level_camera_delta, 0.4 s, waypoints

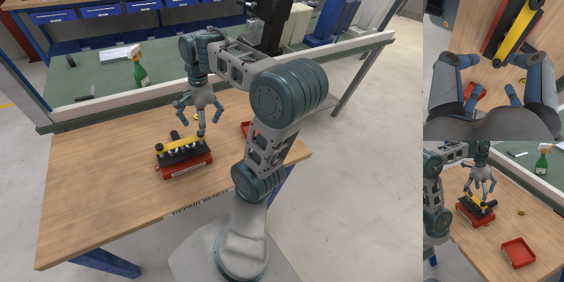R -40 477 500, 0 100 0, -14 0 99, 83, tips 0 -50 158, 52 0 157, 0 52 157, -52 0 157. Base. Camera 690, 0 76 65, 100 0 0

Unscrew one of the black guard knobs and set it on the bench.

R497513504501588500468t500515500i485500500m500485500r515500500 B500500500
